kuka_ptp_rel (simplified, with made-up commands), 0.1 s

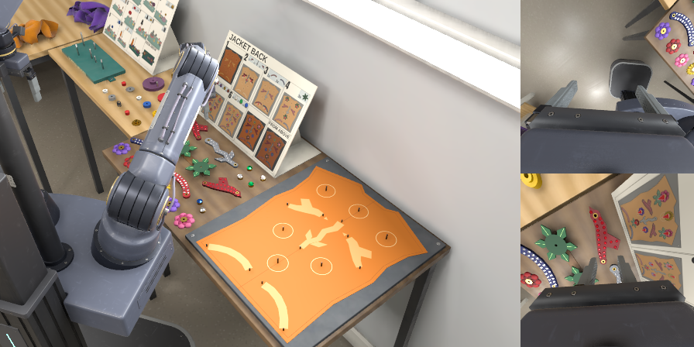R joints -5 62 12 58 -33 68 -10, 619 -107 69, 0 0 -100, 59 -81 0, 38. L joints -22 -4 -24 110 -23 74 5, 341 301 258, 0 0 -100, 0 -100 0, 110. Torso joints 502. Base. Camera -645 -695 1086, 71 21 -68, 29 -96 0

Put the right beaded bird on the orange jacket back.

R: PTP_REL {A1 -0.94, A2 3.59, A3 0.19, A4 -5.38, A5 -0.02, A6 1.64, A7 -1.66}
